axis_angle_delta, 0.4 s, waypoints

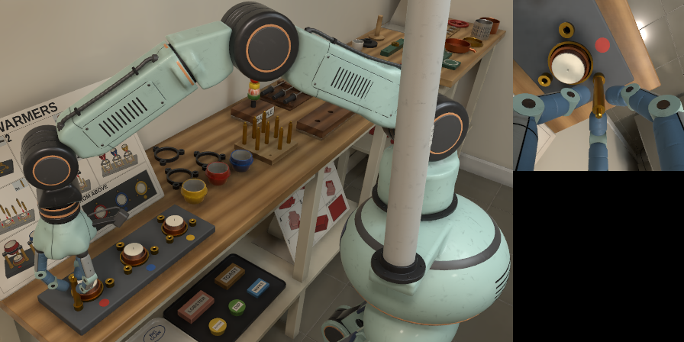R 349 533 84, 0 0 -100, -49 87 0, 18, tips 0 -18 146, 14 8 146, -15 8 146. Base. Camera -229 873 737, 45 -70 -55, -81 -58 6

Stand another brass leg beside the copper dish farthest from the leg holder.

position: 0.0 0.0 0.8; gripper: 2.7; thumb: 0.0 -0.4 0.0; index: 0.4 0.2 0.1; middle: -0.3 0.2 0.1
base: 0.0 0.0 0.0
